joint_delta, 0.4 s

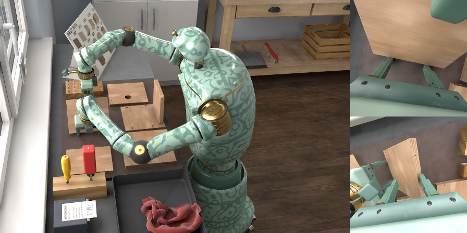R joints 127 17 -101 72 144 -110 88, 613 -86 146, 2 0 -100, 3 -100 0, 57. L joints 85 11 -55 75 109 -116 4, 614 4 33, 1 -36 -93, -100 -3 0, 80. Torso joints 166. Base. Camera 585 1482 1215, -19 -78 -59, -98 19 6

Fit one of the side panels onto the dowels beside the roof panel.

R512437505439537482514499 L500506504508505503501500 B500500500
